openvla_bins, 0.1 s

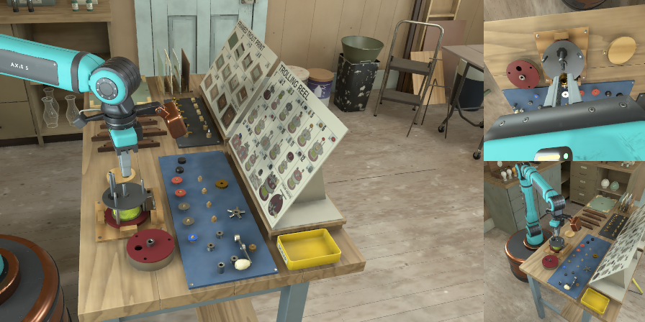R -277 18 1044, -6 84 55, -41 -52 75, 13. Camera 742, 6 -84 -54

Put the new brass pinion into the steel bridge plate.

128 128 128 128 128 128 0
